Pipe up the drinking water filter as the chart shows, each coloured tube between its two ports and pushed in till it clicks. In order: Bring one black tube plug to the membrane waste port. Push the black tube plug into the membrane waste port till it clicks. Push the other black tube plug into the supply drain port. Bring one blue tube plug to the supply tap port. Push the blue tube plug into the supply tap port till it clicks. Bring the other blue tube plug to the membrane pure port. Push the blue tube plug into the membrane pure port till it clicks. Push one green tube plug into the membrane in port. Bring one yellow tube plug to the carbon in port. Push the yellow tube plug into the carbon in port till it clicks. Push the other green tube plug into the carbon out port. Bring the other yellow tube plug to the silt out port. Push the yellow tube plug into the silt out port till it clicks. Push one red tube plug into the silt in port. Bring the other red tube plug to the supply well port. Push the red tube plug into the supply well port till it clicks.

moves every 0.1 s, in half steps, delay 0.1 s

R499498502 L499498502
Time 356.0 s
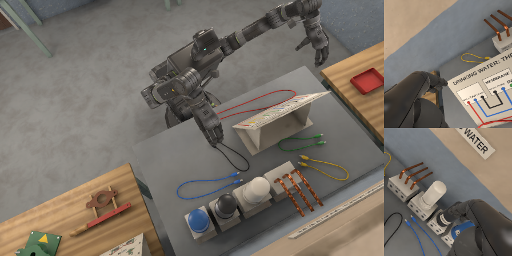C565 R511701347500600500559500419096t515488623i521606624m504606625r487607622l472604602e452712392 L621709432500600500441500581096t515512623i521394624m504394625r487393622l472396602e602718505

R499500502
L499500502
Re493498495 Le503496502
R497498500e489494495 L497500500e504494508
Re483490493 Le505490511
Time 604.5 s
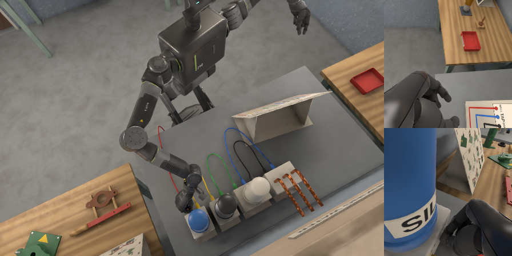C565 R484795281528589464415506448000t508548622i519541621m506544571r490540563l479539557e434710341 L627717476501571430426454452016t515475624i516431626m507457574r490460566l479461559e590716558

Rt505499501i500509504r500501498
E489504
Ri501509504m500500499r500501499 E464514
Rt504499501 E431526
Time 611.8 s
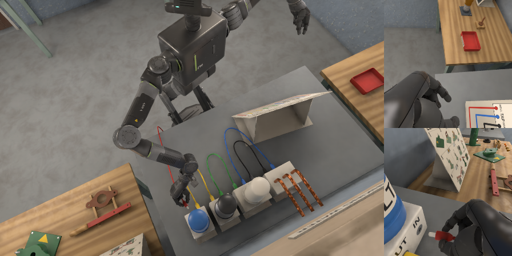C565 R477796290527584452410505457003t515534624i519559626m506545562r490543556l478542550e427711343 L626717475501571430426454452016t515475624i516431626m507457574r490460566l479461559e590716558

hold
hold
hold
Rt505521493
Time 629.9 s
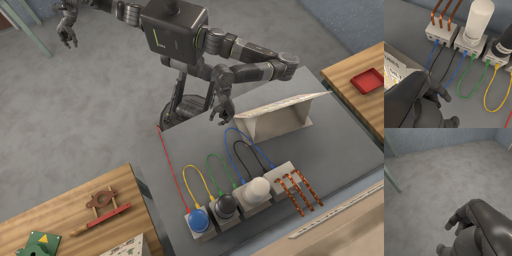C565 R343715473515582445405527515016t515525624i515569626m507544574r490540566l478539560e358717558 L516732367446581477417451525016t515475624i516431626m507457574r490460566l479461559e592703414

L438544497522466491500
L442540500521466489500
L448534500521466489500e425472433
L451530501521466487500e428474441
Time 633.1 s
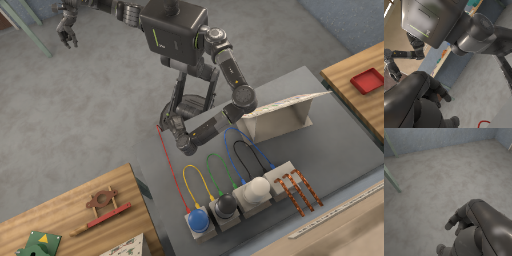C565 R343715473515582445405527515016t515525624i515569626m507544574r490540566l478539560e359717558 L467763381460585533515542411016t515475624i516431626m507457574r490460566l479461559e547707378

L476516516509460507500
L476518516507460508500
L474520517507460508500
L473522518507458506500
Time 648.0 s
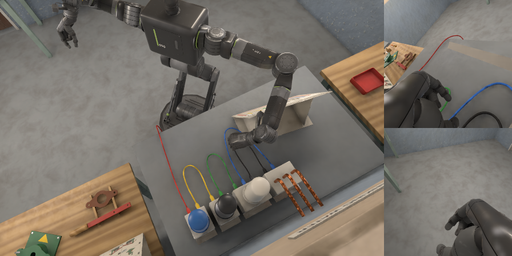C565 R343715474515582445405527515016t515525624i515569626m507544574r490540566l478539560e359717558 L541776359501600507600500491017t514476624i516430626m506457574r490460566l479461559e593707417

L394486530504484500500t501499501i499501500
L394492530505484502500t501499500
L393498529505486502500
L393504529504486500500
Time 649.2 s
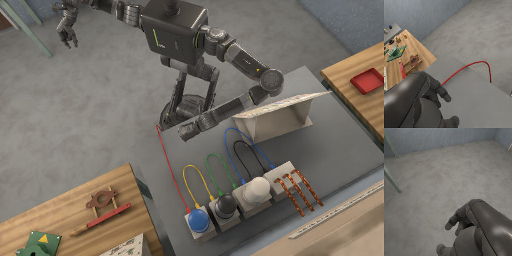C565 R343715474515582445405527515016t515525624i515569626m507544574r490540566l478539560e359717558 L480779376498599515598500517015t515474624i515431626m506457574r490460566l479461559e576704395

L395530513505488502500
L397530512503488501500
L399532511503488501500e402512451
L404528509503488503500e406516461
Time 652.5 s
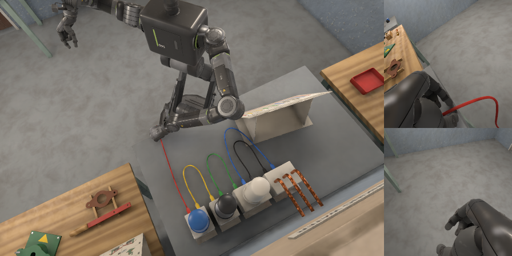C565 R343715474515582445405527515016t515525624i515569626m507544574r490540566l478539560e358717558 L440804387495598520597500525005t515469624i516441625m506457574r490460566l479461559e534720376

Lt499497500i500504500
Lt499496500i500504500
Lt500495500i501504500
Lt500494500i501504500
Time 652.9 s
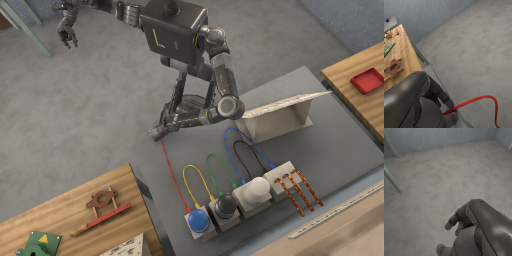C565 R343715474515582445405527515016t515525624i515569626m507544574r490540566l478539560e359717558 L440804387495598520597500525002t515468625i516445625m506457574r490460566l479461559e534720376

Lt500493500i501504500
Lt500492499i500505499
Lt500490499i500505499
Lt500490499
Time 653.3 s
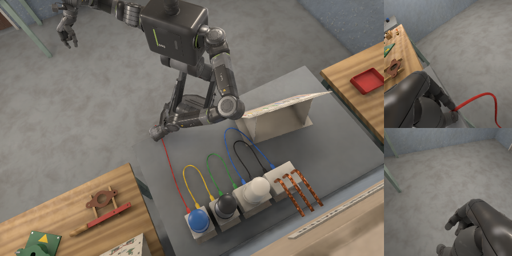C565 R343715474515582445405527515016t515525624i515569626m507544574r490540566l478539560e359717558 L440804387495598520597500525000t515466626i517449626m506457574r490460566l479461559e534719376

Lt500489499
Lt500488498
Lt501482494i502512495m500500499
Lt503466485i505527485m500500497r500500497l500500498
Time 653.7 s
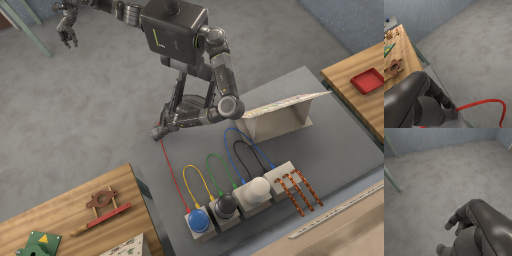C565 R343715474515582445405527515016t515525624i515569626m507544574r490540566l478539560e359717558 L440804387495598520597500525000t515463627i517451625m506457574r490460566l479461559e534719376

Lt506453473i509538473
Lt507451470i509537471m500500497r500500497l501500497
L504506498m500500497r500500497
L508496493m500500497l501500498
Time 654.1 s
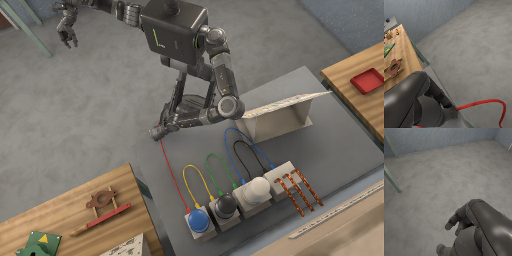C565 R343715474515582445405527515016t515525624i515569626m507544574r490540566l478539560e359717558 L440804387495598520597500525000t515463626i518456623m506456571r490460563l479460557e534719376

L514480486m500500497r500500497l500500498e512470497
L523456478t507452471m500500497r500500497l500500498
L529436471i508535472m500500497l500500498
L537424468t512472482i504518484m500500498r500499497l500499498
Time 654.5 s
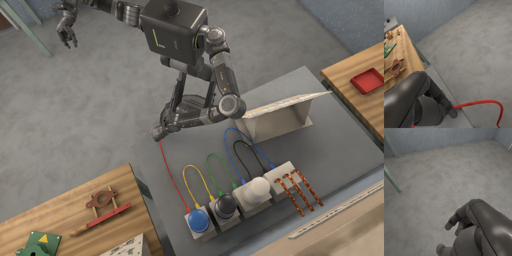C565 R343715474515582445405527515016t515525624i515569626m507544574r490540566l478539560e359717558 L442800385495598520597500525000t508445618i521471615m506455567r491460560l479460554e536715376

L540418466t511476485i502510491m500500498l500499498
L543416467500502500500r499499498
L545418467t506513507i495476513m500503501r499499501l500500501
L549420467499504498500t506514507m500505503r500500504l500501504
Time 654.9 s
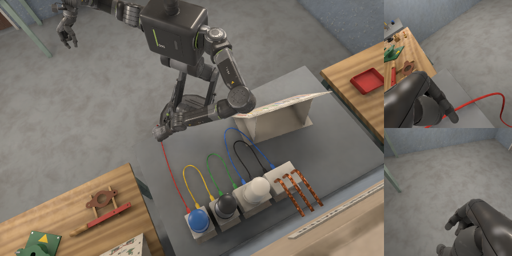C565 R343715474515582445405527515016t515525624i515569626m507544574r490540566l478539560e359717558 L449785379495598520597500525000t509440616i522476611m506451566r490459557l479459552e545704378

L554422467497504499500t505515507i495476512m500505504r500501506l500501505
L556424468497504499500t508484491i502506496m501502499r500500501l500500501
L559428469497504499500t507488494i503506497m501500497r500500497l501499498e553480530
L564432467499504498500t506497499i501498501r500500497e554486532
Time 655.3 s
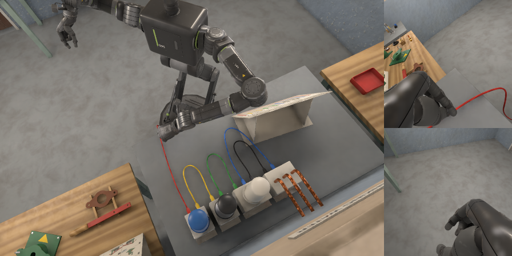C565 R343715474515582445405527515016t515525624i515569626m507544574r490540566l478539560e359717558 L459770373495598518597501523000t509448621i519463620m506456569r490459562l478460556e558700383

L569436468499506498500t505507503i499487506m500500497r500499497l501499498e556490536
L574442470499506498500t505511504i499484507m500501498r500499499e551496535
L579448470499508498500m500501500r500499501l500500501e553500539
L583452470498508501500m500502504r500501504l500501503e548502539
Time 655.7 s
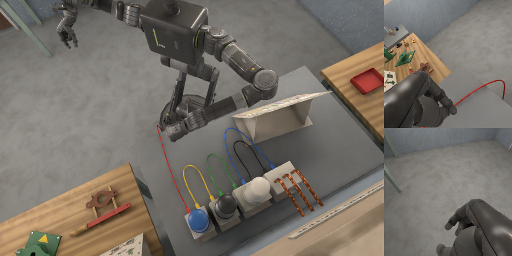C565 R343716474515582445405527515016t515525624i515569626m507544574r490540566l478539560e359717558 L472758367497599517598500519000t508451621i519458623m506455565r490458558l479459553e568697389

L586464472500510500500i500492502m500501506r500501505l500502504
L588468473500510500500t504505502m500501506r500501505l500501504
L591476474499510498500i501493502m500500504
L593484475497510499500t504505502r500500502l500500502
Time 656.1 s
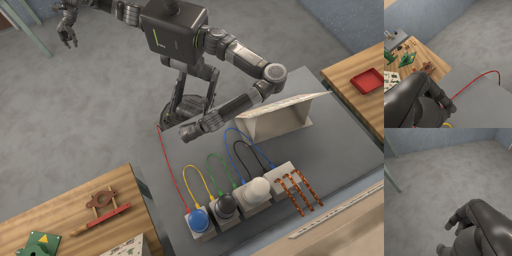C565 R343715474515582445405527515016t515525624i515569626m507544574r490540566l478539560e359717558 L488750361497599516599501513000t508453622i519456623m506457571r490459563l478461557e578699397

L596490476497512499500
L597500478497514499500i501492503
L595506479497514499500
L593516479495514498500t503505501
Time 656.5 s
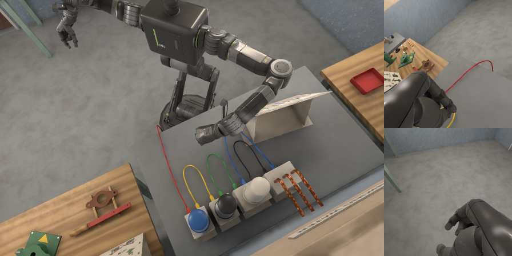C565 R343715474515582445405527515016t515525624i515569626m507544574r490540566l478539560e359717558 L507747357498599514600501506000t509454622i520456623m506457573r490459565l478461559e584701404

L591522480495514498500
L588532483495514498500t502499499i501501499m500500499r500500499l501500499
L586540484493516499500t503482493i502519491m500500498r500500498l501500498
L583550488493516499500t505468483i506532480m500500497r500500497l501500497
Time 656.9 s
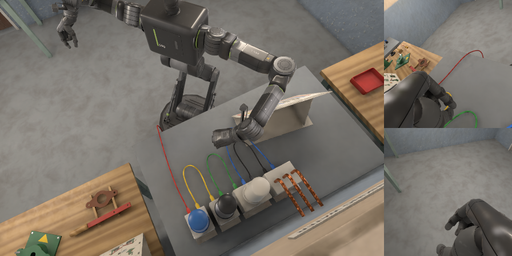C565 R343715474515582445405527515016t515525624i515569626m507544574r490540566l478539560e359717558 L525752353500599511600500496000t511458622i521449626m506457573r490459565l478461559e588703409

L577556488494516500500t506465479i510534477m500500497r500500497
L570566491494514500500t507479488i508517489m500500497r500500497l501500498
L560574493494514500500t505493497i503499501m500500497r500500497l500499498
L550582495494512500500t504503502i502486510m500500497l500500498
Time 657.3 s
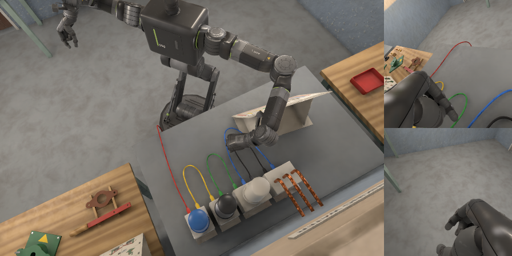C565 R343715474515582445405527515016t515525624i515569626m507544574r490540566l478539560e359717558 L540762351500600506599501486000t508443615i522474612m506454570r491460561l479461556e590705411

L542586496494512500500t503511505i502480511m500500497r499500497l500500498
L533584497494510500500t502513505i502481509m500500497l500499498
L525580498496508500500m500500498r500499498
L517564500496506500500i500494502m500502499r500498500l500499500
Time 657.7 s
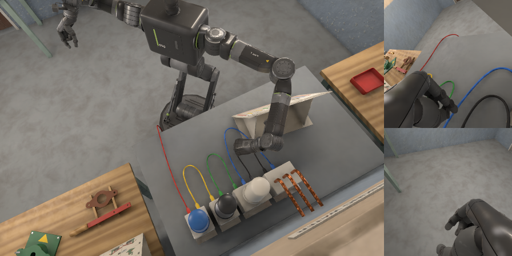C565 R343715474515582445405527515016t515525624i515569626m507544574r490540566l478539560e359717558 L549779350500600502598501478000t510451620i522456624m506454567r490460558l479460553e589706410

L513546499497504499500m500502500r500499502l500500501
L506524500t503486494i500517491m500502502l500501502
L500510500500502500500t506470484i505530481m500500501l500500501
Lt507467481i509533477m500499498r500499498l500499498
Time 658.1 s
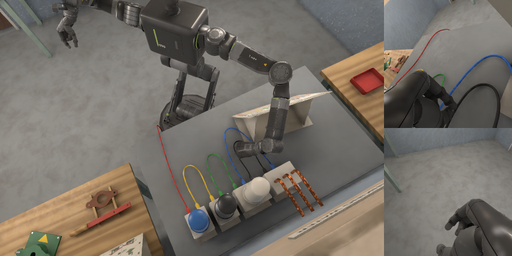C565 R343715474515582445405527515016t515525624i515569626m507544574r490540566l478539560e359717558 L552789350500600500597500475000t509455621i519452625m506456566r490458559l478460553e587708407

Lt507481490i507515491m500500497l501499498
Lt505495498i502498502m500500497r500499497l500499498
L492492501500498500500t505500500i502489507m500501499r500500499
L479482506502496499500t502514504i501477510m500501501r500501502l501501502
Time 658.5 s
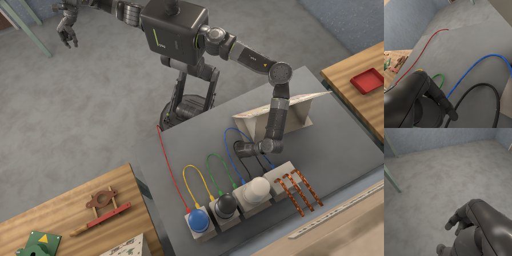C565 R343715474515582445405527515016t515525624i515569626m507544574r490540566l478539560e359717558 L552789350500600500597500475000t508443615i521470615m506454566r490458557l478459552e587708407

L460468512504492498500t498531506i501465511m500503505r500502505l501503505
L441458520506488498500t496537506i500467508m500501505r500502508l500502504
L426450526508484499500t502526504i496476503m500500506l500501503
L413448531508482499500t505512502i497489500m500501505r500500504l500500502
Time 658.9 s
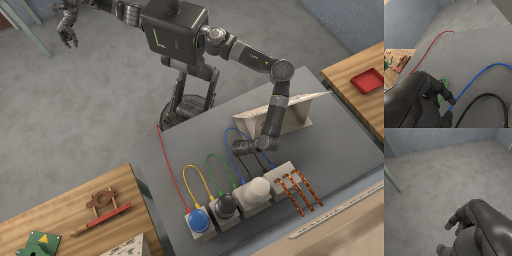C565 R343715474515582445405527515016t515525624i515569626m507544574r490540566l478539560e359717558 L546784352500600502598500479008t508469621i522436627m506456570r490460562l479461556e589707410

L406454534506482500500t505502501i498496499m500501503
L401462538506484500500i498500499l500500502
L398472542504484500500i498501499
L396480542503484501500t501499500i498501499l500500502
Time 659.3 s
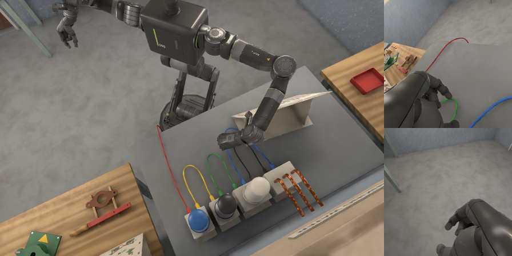C565 R343715474515582445405527515016t515525624i515569626m507544574r490540566l478539560e359717558 L528775360501600507600500491024t513480623i518426627m506457574r490460566l478461558e590706412

L397492544501484502500t501499501
L397498544501486502500i499501500
L397504544500486500500t501499501
L400508545498486501500t502499500i499501499l501500500
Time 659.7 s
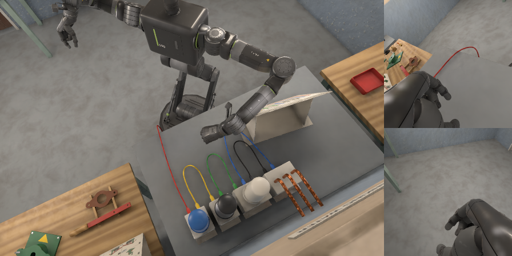C565 R343715474515582445405527515016t515525624i515569626m507544574r490540566l478539560e359717558 L509773368500600508600500501022t514479624i516427626m506457574r490460566l478461560e589706410

L398514546498488501500t501499500i499501499e466500453
L400518545498488501500e457498446
L399522543496488502500e445502440
L400526545496488500500e438508437
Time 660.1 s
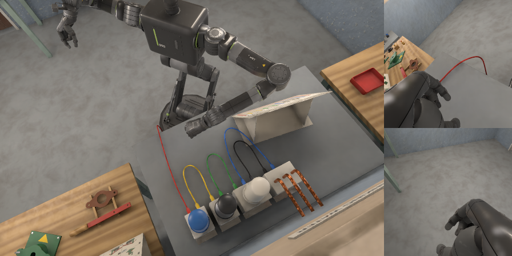C565 R343715474515582445405527515016t515525624i515569626m507544574r490540566l478539560e359717558 L489776378500600507600499509020t515478624i515429625m506457574r490460566l479461559e582706402

L402530545496488500500e425512433
L403532544494488500500e418524436
L403534542494488500500e409538440
L403534542494488500500e403550447
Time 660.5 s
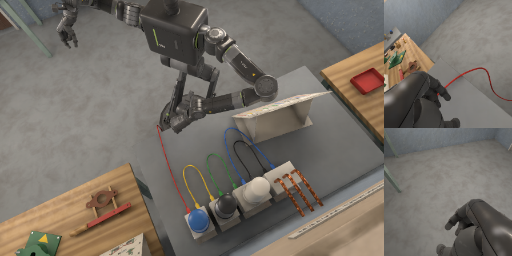C565 R343715474515582445405527515016t515525624i515569626m507544574r490540566l478539560e359717558 L470781386500600503599499516020t515478624i515429625m506457574r490460566l479461559e568709389

L402536540494488500500e392556453
L404540539494488500500
L408540540494490500500
L414538539493490499500
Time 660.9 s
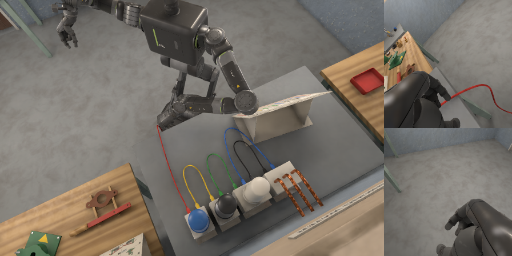C565 R343715474515582445405527515016t515525624i515569626m507544574r490540566l478539560e359717558 L451788395500600500597500524020t515478624i515429625m506457574r490460566l479461559e548719380

L427532532493492499500
L445524525496494500500
L467516514496496502500
L485506506498498501500
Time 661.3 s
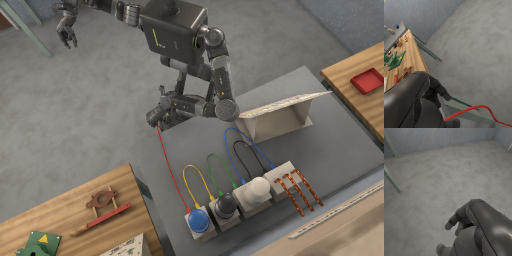C565 R342715474515582445405527515016t515525624i515569626m507544574r490540566l478539560e359717558 L436795402502600496596499529020t515478624i515429625m506457574r490460566l479461559e530730378

hold
hold
L502500499
hold
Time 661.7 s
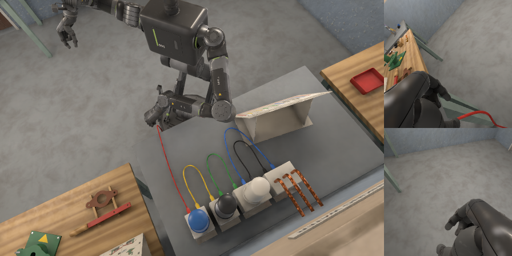C565 R343715474515582445405527515016t515525624i515569626m507544574r490540566l478539560e359717558 L434796402502600495595500530020t515478624i515429625m506457574r490460566l479461559e528731379

hold
L504500498
L506500500e501494497
hold
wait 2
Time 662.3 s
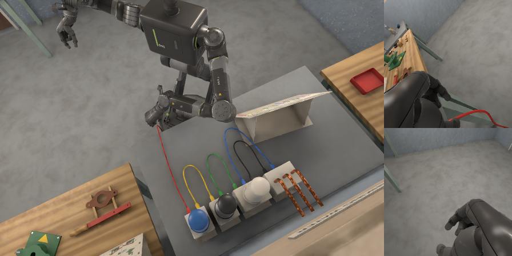C565 R343715474515582445405527515016t515525624i515569626m507544574r490540566l478539560e359717558 L435796403502600495596500530020t515478624i515429625m506457574r490460566l479461559e528731378

L501524502496500500500
L500548506490500497500
L500566511490500496500
L499562509488500496500
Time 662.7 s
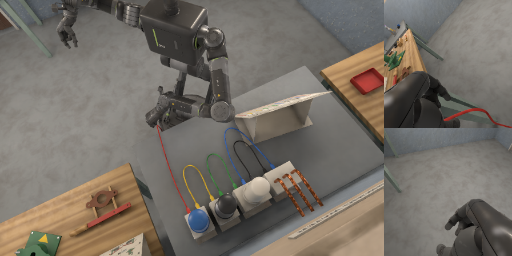C565 R343715474515582445405527515016t515525624i515569626m507544574r490540566l478539560e359717558 L435802403503600491596500530020t515478624i515429625m506457574r490460566l479461559e527734379

L500556506490500497500e482532514
L501550502493500499500
L500546500495500498500
L502544499495500498500
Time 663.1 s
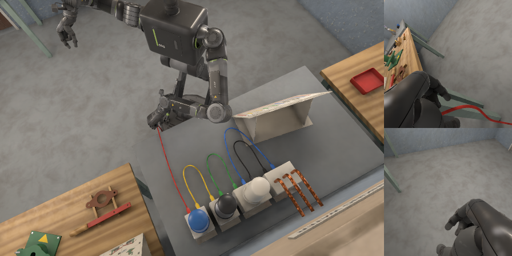C565 R343715474515582445405527515016t515525624i515569626m507544574r490540566l478539560e359717558 L435813404504599485596500530020t515478624i515429625m506457574r490460566l479461559e523741382

L502538499
L502530499
L502518499
hold
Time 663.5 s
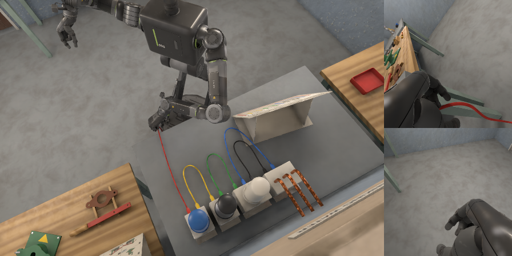C565 R343715474515582445405527515016t515525624i515569626m507544574r490540566l478539560e359717558 L435820404505598484596500530020t515478624i515429625m506457574r490460566l479461559e522745384

hold
Lt500498500i499502500
Lt500496500i499504500
Li500504500
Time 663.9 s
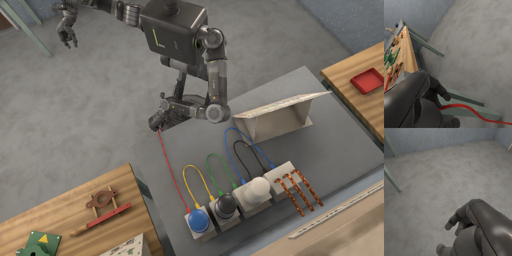C565 R343715474515582445405527515016t515525624i515569626m507544574r490540566l478539560e359717558 L435820404505598484596500530019t515477624i515429625m506457574r490460566l479461559e522746385

Lt500496500i500505500
Lt500497500i500505500
Lt500497500
Lt500497500i500505500
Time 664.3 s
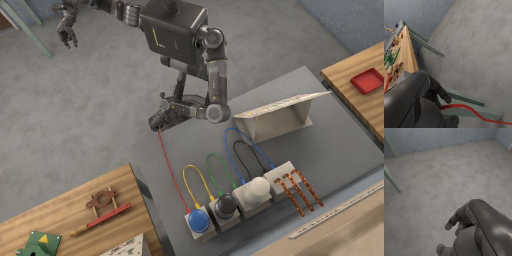C565 R343715474515582445405527515016t515525624i515569626m507544574r490540566l478539560e359717558 L435820404505599484596500530012t515473624i515435625m506457574r490460566l479461559e522746385

Lt500496500i501505500
Lt500496500i501505500
Lt500496500i501505500
Lt500496500i500505500
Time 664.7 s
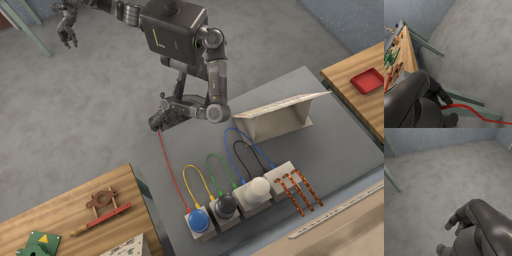C565 R343715474515582445405527515016t515525624i515569626m507544574r490540566l478539560e359717558 L435820404505599484596500530005t515468624i516441625m506457574r490460566l479461559e522746385

Lt500496500i500505500
Lt500496500i501505500
Lt500496500i501505500
Lt500496500i501505499
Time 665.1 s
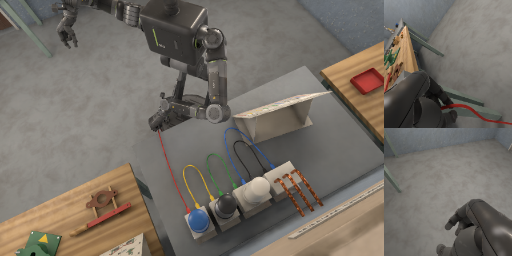C565 R343715474515582445405527515016t515525624i515569626m507544574r490540566l478539560e359717558 L435820404505599484596500530000t515464624i517446626m506457574r490460566l479461559e522746385

Lt500496500i501505498
Lt499496500i500505499
Lt500495500i500503499
Lt500494500
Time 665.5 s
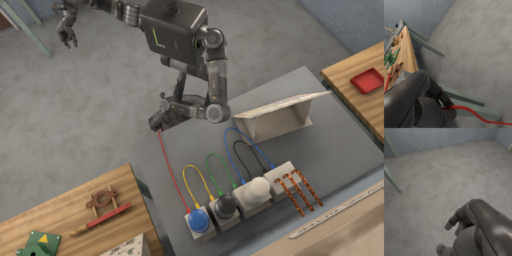C565 R343715474515582445405527515016t515525624i515569626m507544574r490540566l478539560e359717558 L435820404505599484596500530000t515461625i517449625m506457574r490460566l479461559e522746385

Lt500493499
Lt501490496i501508497
Lt503474488i505525488m500500497r500500498l500500498
Lt506461477i509538476r500500497
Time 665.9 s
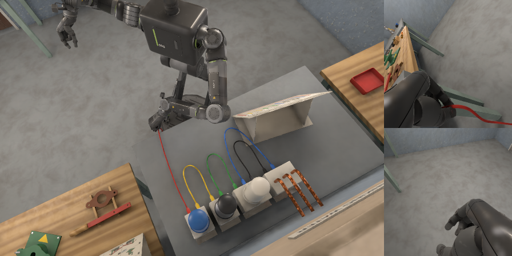C565 R343715474515582445405527515016t515525624i515569626m507544574r490540566l478539560e359717558 L435820404505599484596500530000t515458625i517449625m506457574r490460566l479461559e522746385

Lt506458473i509540472m500500497l501500497
L501498497m500500497r500500497
Lt507459474m500500497r500500497l501500497
Lm500500497
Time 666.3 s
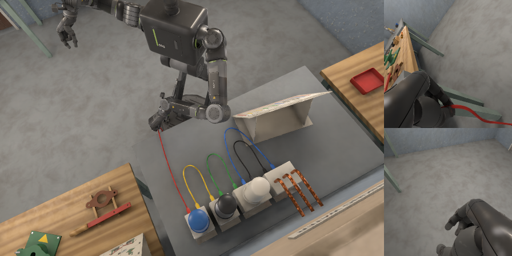C565 R343715474515582445405527515016t515525624i515569626m507544574r490540566l478539560e359717558 L435820404505599484596500530000t514457624i517450625m506456570r490460562l479461556e522746385

Lm500500497r500500497l500500498
Lm500500497l500500498
Lm500500497r500499497l500500498
L501492497m500500497l500499498
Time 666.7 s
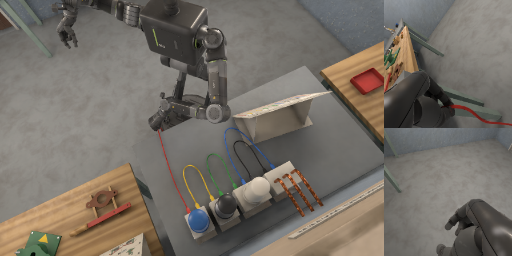C565 R343715474515582445405527515016t515525624i515569626m507544574r490540566l478539560e359717558 L435820404505599484596500530000t513457624i517450625m506456566r491460559l479461553e522746385

L503480497503500501500m500499498r499499498
L505462491505500502500r499499499
L510446487508500503500m500499499l500499499e518462482
L513434484510500504500r500499499e525450477
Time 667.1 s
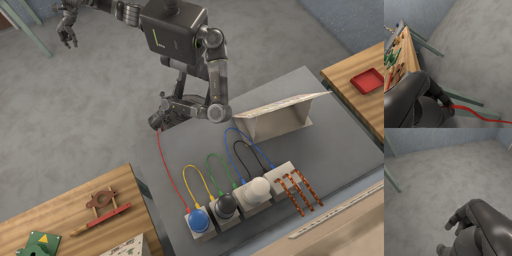C565 R343715474515582445405527515016t515525624i515569626m507544574r490540566l478539560e359717558 L435816404504599486596500530000t513457624i517450625m506455563r490459557l479460552e524744384

L518426480512500504500r500499499l500499499
L520424475515502505500r500499499
L522424469517502506500
L527428465517504506500r500499500
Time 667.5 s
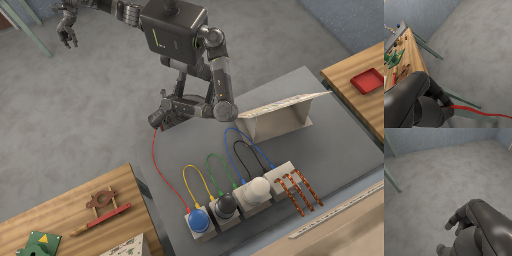C565 R343715474515582445405527515016t515525624i515569626m507544574r490540566l478539560e359717558 L438802400501600494596500529000t512456624i517450625m506455563r490458556l478459551e530734380

L532430463517504504500
L537434463514504503500
L541438462512502502500e553436502
L541442462507502501500e552436505
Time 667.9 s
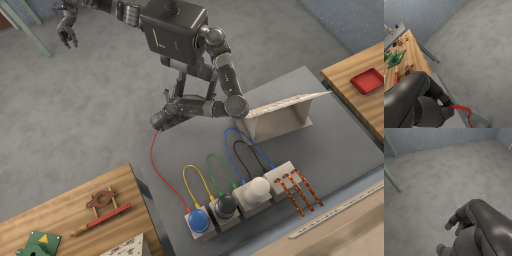C565 R343715474515582445405527515016t515525624i515569626m507544574r490540566l478539560e359717558 L444789393499600504596500527000t512456624i517450625m506455563r490457556l478459551e541722378

L541446462507504501500e549448510
L537456468e546460512
L528466473504502500500e534468510
L519478484
